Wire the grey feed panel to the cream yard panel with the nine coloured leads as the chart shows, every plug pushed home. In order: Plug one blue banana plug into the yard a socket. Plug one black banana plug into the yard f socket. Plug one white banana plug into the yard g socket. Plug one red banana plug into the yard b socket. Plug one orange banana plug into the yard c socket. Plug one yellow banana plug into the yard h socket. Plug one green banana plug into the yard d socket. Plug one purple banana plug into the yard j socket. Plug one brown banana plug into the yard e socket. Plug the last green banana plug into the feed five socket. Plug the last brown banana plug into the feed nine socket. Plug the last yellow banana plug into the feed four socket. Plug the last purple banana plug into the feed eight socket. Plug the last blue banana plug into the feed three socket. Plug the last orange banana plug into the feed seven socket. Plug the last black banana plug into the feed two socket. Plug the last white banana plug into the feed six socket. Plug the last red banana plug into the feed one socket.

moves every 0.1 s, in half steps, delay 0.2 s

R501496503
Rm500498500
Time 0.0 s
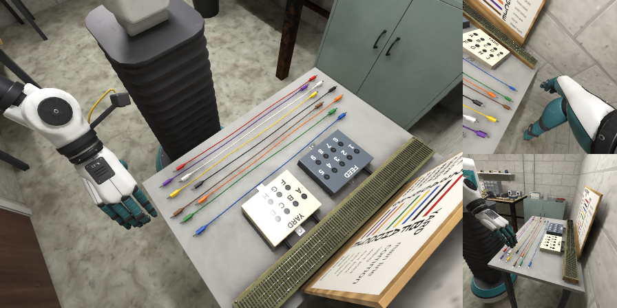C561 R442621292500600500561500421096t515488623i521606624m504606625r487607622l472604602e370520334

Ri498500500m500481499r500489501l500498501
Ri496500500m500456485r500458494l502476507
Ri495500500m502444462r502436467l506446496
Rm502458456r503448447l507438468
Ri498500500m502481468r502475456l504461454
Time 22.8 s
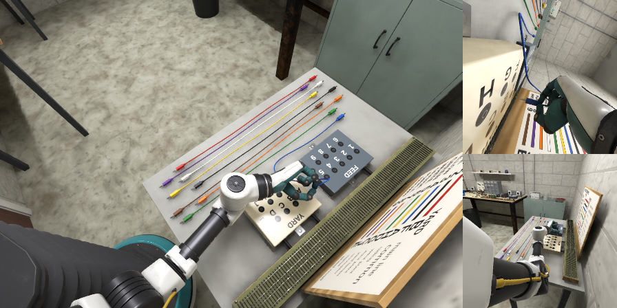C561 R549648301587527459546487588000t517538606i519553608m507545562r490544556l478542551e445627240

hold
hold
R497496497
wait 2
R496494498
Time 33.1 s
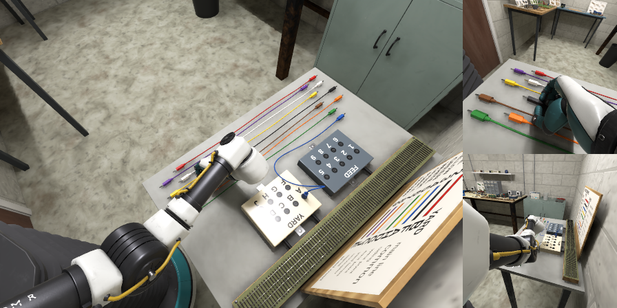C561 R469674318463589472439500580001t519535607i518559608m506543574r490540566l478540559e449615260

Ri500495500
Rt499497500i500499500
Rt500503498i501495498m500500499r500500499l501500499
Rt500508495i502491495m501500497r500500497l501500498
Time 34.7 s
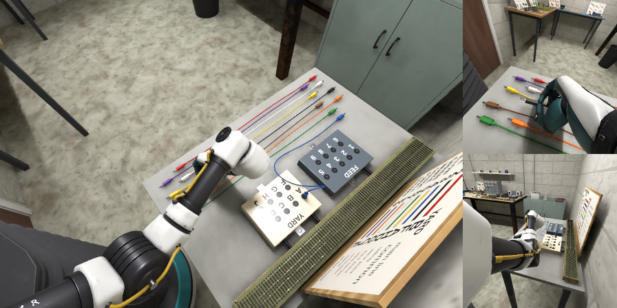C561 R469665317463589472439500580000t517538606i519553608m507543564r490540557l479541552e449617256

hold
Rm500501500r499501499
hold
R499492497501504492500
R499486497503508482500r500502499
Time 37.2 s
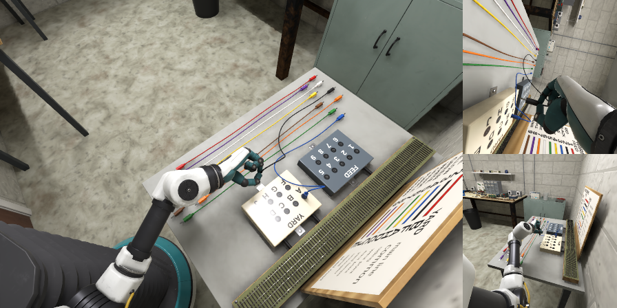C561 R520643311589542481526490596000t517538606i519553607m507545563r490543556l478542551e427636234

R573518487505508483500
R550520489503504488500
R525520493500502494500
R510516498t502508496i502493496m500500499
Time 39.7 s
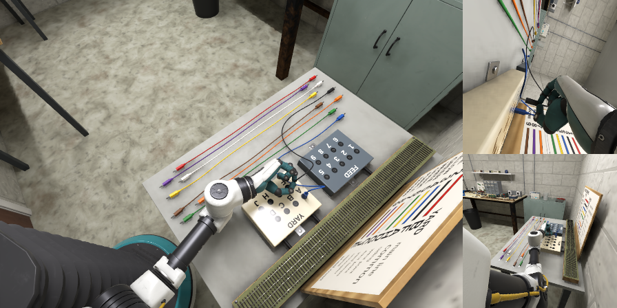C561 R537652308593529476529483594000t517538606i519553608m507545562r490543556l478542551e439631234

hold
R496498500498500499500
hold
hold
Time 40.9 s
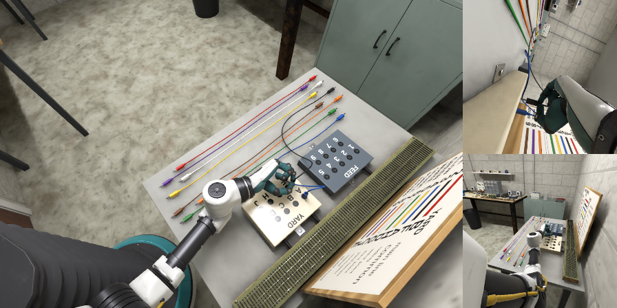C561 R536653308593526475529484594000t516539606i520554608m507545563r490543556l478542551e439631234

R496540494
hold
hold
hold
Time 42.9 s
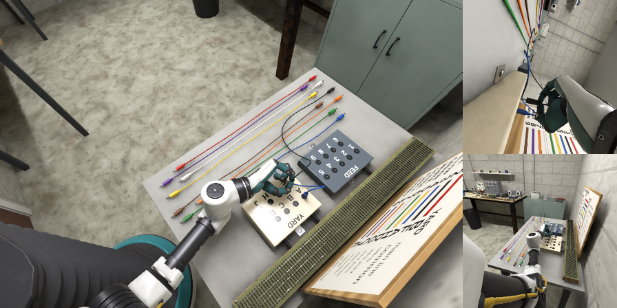C561 R535653308593526476529483594000t516540606i519555609m507545563r490543556l478542551e438632234

R503528499
R498528504
R496526505
R491526505
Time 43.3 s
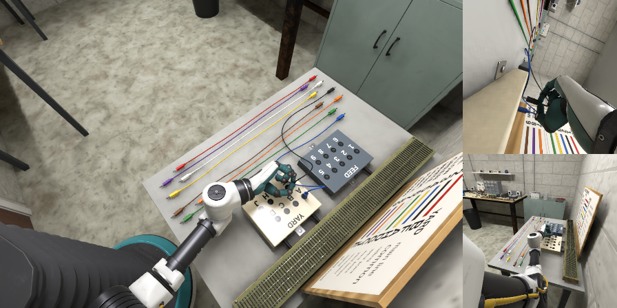C561 R537653307593526475529483594000t516540606i520555609m507545563r490543556l478542551e439631234

R488526502
hold
R490526493
R493526491
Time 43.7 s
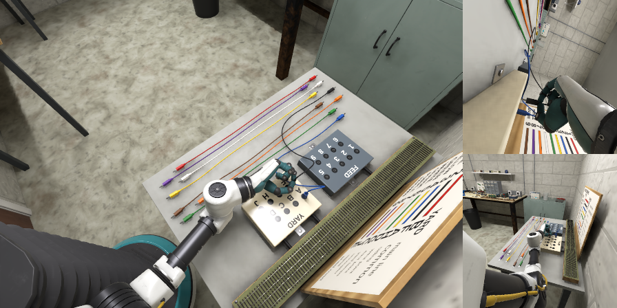C561 R536653309593526475529484594000t515540606i520555609m507545563r490543556l478542551e439631235

hold
R496528494
hold
hold
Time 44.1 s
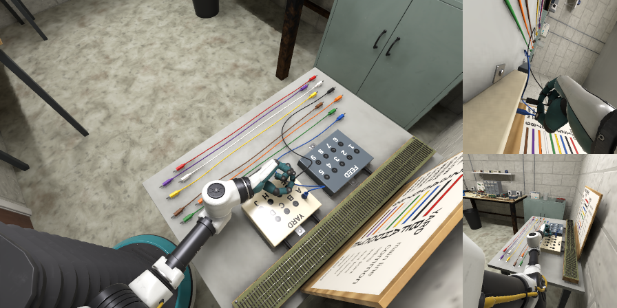C561 R536653308593526475529484594000t516540606i520555609m507545563r490543556l478542551e439631234

R493530497
R488532497
R490532493
R493532491
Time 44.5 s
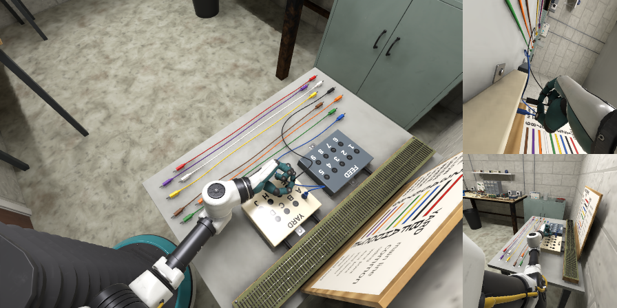C561 R536653308593526475529483594000t516540606i520555609m507545563r490543556l478542551e439631234

R500532489
R504532491
R504532495
R503532499
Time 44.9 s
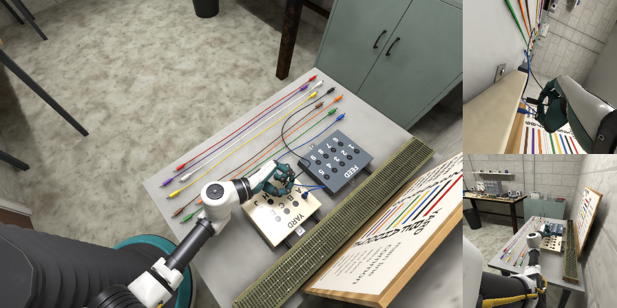C561 R536653308593526476529483594000t516540606i520555609m507545563r490543556l478542551e439631234

R498532506
R493530506
R484530506
R482530501
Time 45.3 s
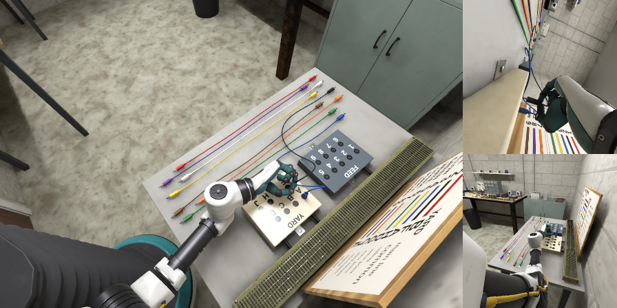C561 R538653308593526475530483594000t515541606i520555609m507545563r490543556l478542551e440631235

R484530496
R491530490
R494530489
hold
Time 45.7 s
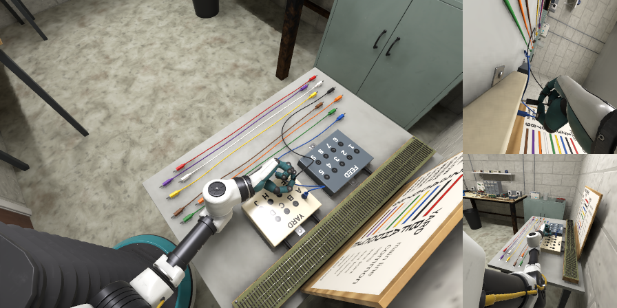C561 R536653309593526475529483594000t515541606i520555609m507545563r490543556l478542551e439631235

hold
R493532495
hold
hold
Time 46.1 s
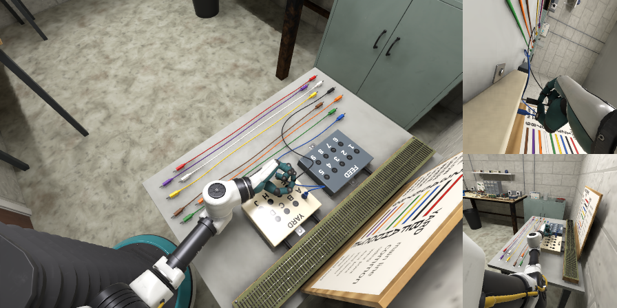C561 R537653308593526475529483594000t515541606i520555609m507545563r490543556l478542551e439631235

R493518495
R493504495
R494494498
R495486502
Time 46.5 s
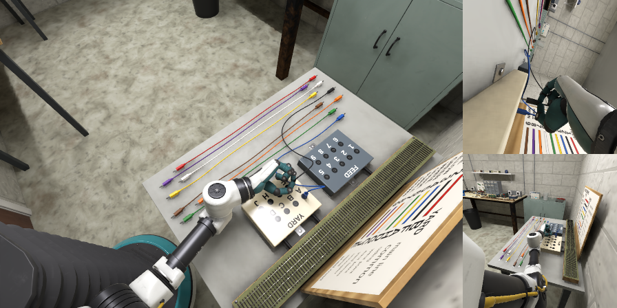C561 R536653308593527475530484594000t515540606i520554609m507545563r490543556l478542551e439631234

R495484507
R495482507t503511494i501488493
Rt503507496i500492496
R497492501t503504498i500495498r500500501
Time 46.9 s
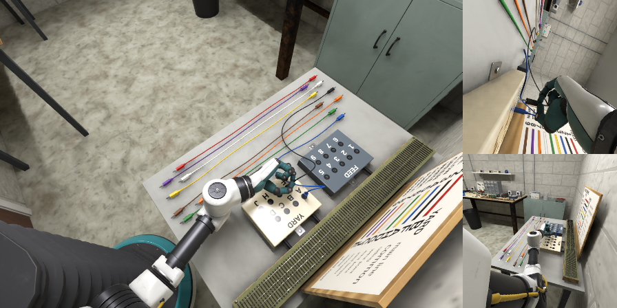C561 R536651309593528475530485594000t515539607i520553608m507545563r490543556l478542551e438632234

Ri501495497m500499502r500499502l500500501
Rl501499502
Rt502506497i501494497m500499502r500499502
hold
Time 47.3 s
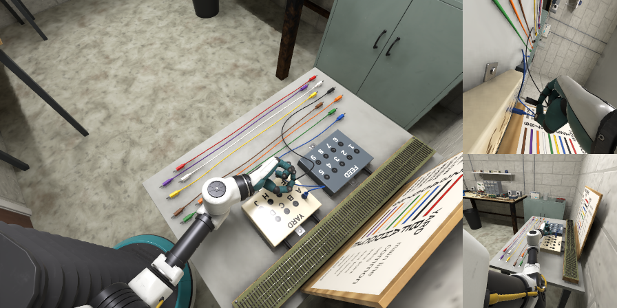C561 R536650309593527475530485594000t517538607i520553608m507544564r490542557l478541552e438632234

Rt502507496i501493496m500501499r500500499l500501499
hold
hold
R499498497
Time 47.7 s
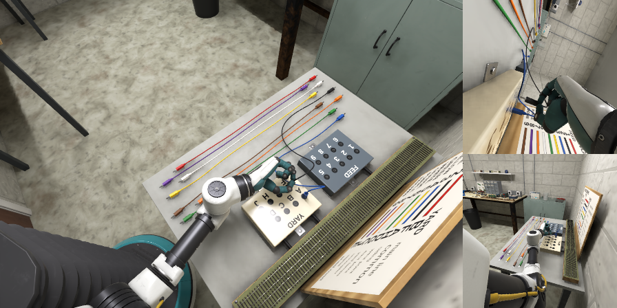C561 R536650309593527475530485594000t517538607i520552608m507545564r490542557l478541552e438632234

R502500496m500500499r500501499l500500499
R502502496
R501504498
R498506499
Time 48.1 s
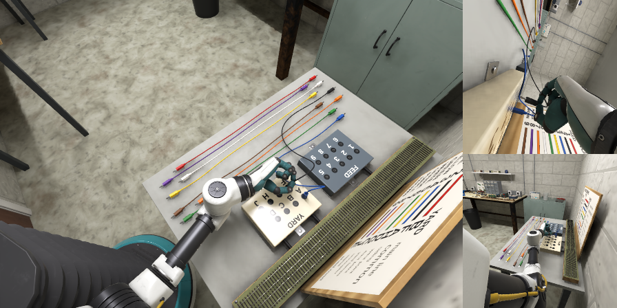C561 R537651308593527475530485594000t517538607i520552608m507545563r490543556l478542551e438632234

R498506499
R496504498
R496504498
R491502501498500499500
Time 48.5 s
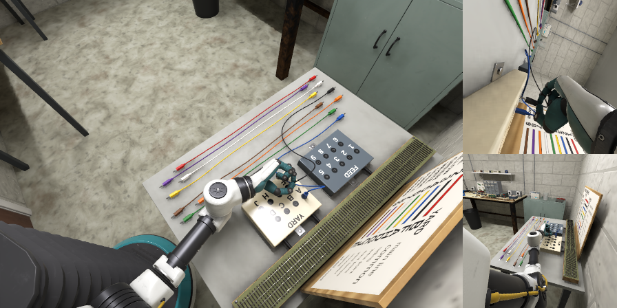C561 R537653308593527475530485594000t517538607i520552608m507545563r490543556l478542551e439631234

R488502503
R483500504496500500500t502509495i501492495
R486500503t502510494i501491494
R488500502t502511493i500490493
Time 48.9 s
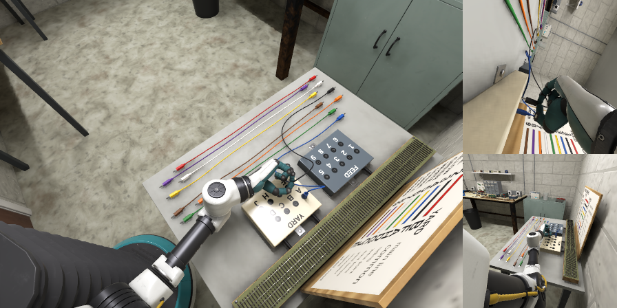C561 R535653309593527475530486595000t517538607i521553609m507545563r490543556l478542551e438632235

Rt502512493i499488492
Rt503513492i501487491
Rt503514492
hold
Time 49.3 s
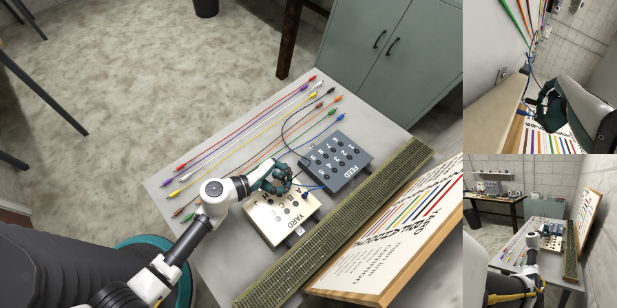C561 R534653309593526474530487595000t516538607i520553609m507545563r490543556l478542551e437632235

R496500500
R496504498
R496510498
R495516496
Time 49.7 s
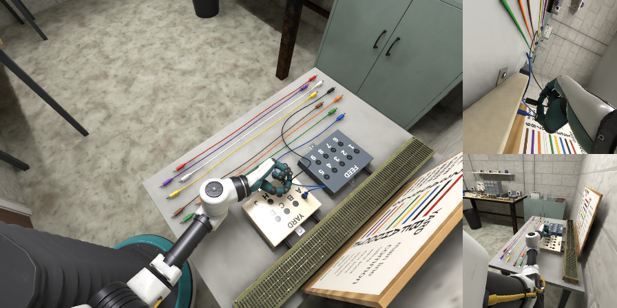C561 R534653309593526474530487595000t515539607i519553609m507545563r490543556l478542551e437632235

R494520498
R495520496
R495524496
R495526496
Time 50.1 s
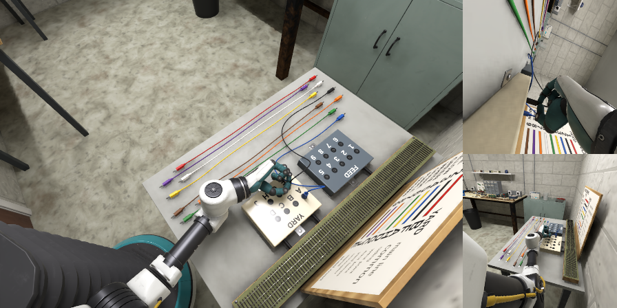C561 R534655309593526475530486595000t515539607i519553609m507545563r490543556l478542551e437632235

R495526496
hold
hold
R496510498
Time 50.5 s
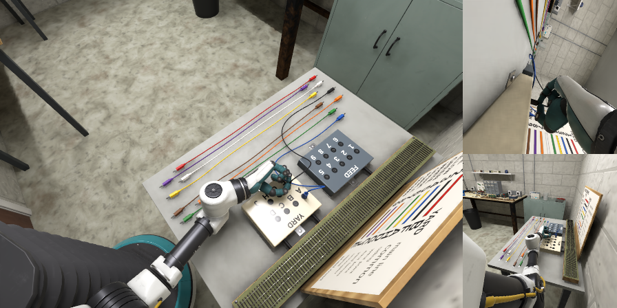C561 R534656309593526475530486595000t515539607i519554609m507545563r490543556l478542551e437632235

R496502498
R498496499
R497490501
hold
Rt503512493i502488492
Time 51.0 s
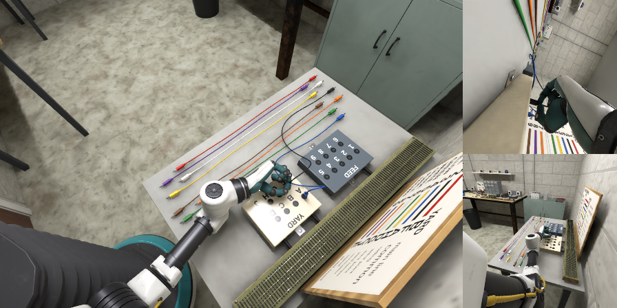C561 R534656309593527475530487595000t515539607i519553609m507545563r490543556l478542551e437632235

Rt502508495i501491494m500500499
Rt502507495i501492495
Rt503509494i502491494
Rt503508495i502492495m500500501
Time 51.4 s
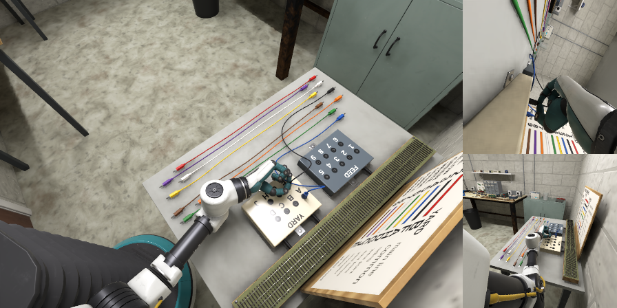C561 R534656309593527474530487595000t516539607i519553609m507545563r490543556l478542551e437632235

R496496498t502503497i501499497m500500504r500498504l501498502
Rt501496500i499506499m500498508r500497508l500499504
R494496500t500494501i498508499m500499507r500498506l500498505
R488486502t500493501i498508500m500500506l500499504
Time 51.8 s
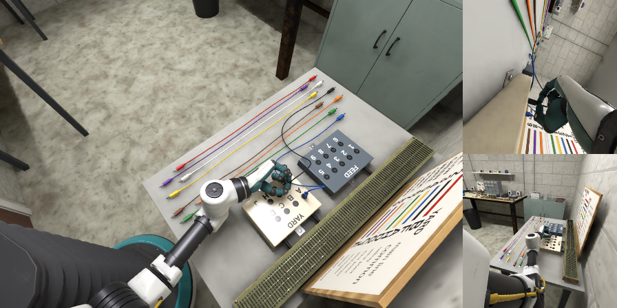C561 R534655309593526474530487595000t517538607i520554608m507545565r490542558l478540552e437632235

R481476505499500502500t500496499i499504500m500500505r500500502l500500502
R455464509497498507500t500499499l501500502
R417456517495492517500r500500502
R387462522493488527500r500500502l500500502
